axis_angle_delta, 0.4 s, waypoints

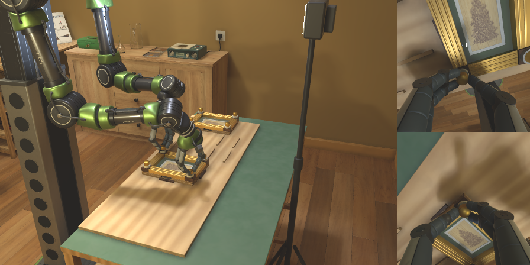R 547 -121 891, -2 -1 -100, -71 -71 2, 12, tips 0 -16 145, 12 13 146, -12 14 146. L 389 25 891, 1 0 -100, -51 -86 -1, 13, tips 0 15 146, 12 -14 146, -12 -15 147. Camera 888 -1212 1572, -25 87 -43, 96 27 -1

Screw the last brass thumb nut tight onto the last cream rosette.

right position: 0.0 0.0 -0.1; rotation: -0.03 -0.01 1.00 13.2; gripper: 1.9; thumb: 0.0 -0.3 0.0; index: 0.0 0.3 0.0; middle: 0.0 0.4 0.0
left position: 0.1 0.2 -0.1; rotation: 0.04 0.05 1.00 10.5; gripper: 2.0; thumb: 0.0 0.3 0.0; index: 0.0 -0.4 0.0; middle: 0.0 -0.4 0.0
